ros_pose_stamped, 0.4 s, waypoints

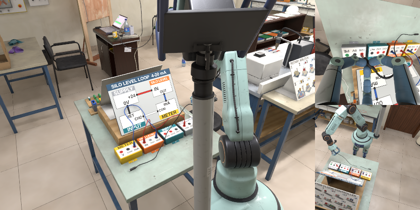R 411 -174 207, 7 27 -96, 44 86 27, 9, tips 0 -11 132, 12 5 132, -12 6 132. Base. Camera -372 534 907, 73 -42 -54, -52 -86 -2
pose: {position: {x: 0.4109, y: -0.1736, z: 0.2070}, orientation: {x: 0.230, y: 0.963, z: 0.139, w: 0.002}}
gripper: {position: 0.0091}
thumb: {thumb_x: 0.0000, thumb_y: -0.0113, thumb_z: 0.1319}
index: {index_x: 0.0122, index_y: 0.0053, index_z: 0.1324}
middle: {middle_x: -0.0117, middle_y: 0.0057, middle_z: 0.1325}
base: {forward: 0.0000, left: 0.0000, turn_left: 0.000}

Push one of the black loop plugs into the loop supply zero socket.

pose: {position: {x: 0.4848, y: -0.1909, z: 0.1120}, orientation: {x: 0.190, y: 0.941, z: 0.277, w: 0.045}}
gripper: {position: 0.0000}
thumb: {thumb_x: 0.0000, thumb_y: -0.0113, thumb_z: 0.1322}
index: {index_x: 0.0040, index_y: 0.0046, index_z: 0.1275}
middle: {middle_x: -0.0030, middle_y: 0.0042, middle_z: 0.1267}
base: {forward: -0.0001, left: 0.0002, turn_left: 0.000}
